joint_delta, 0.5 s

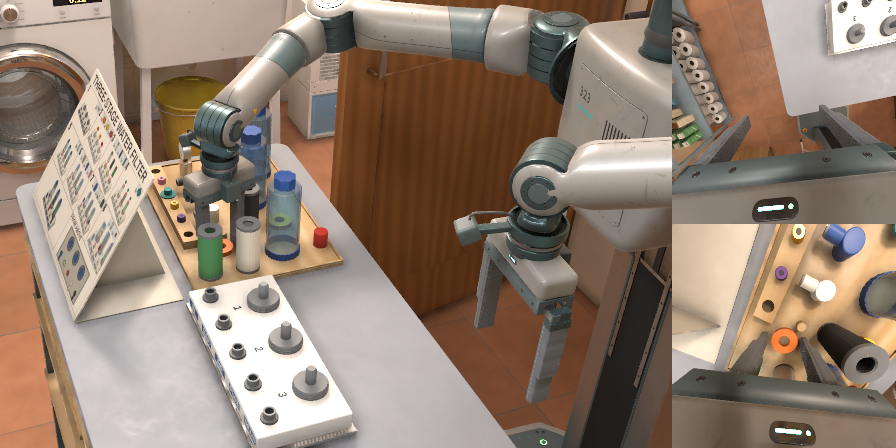R joints 84 46 -101 84 -93 74 -72, 664 -345 22, 0 0 -100, -93 -36 0, 60. L joints -24 130 28 122 -59 70 -136, 468 352 307, 0 0 -100, 0 -100 0, 128. Torso joints 760. Base. Camera 1021 1113 1110, -31 -76 -57, -94 34 6

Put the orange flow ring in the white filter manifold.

R500500500499501500499479 B500500500
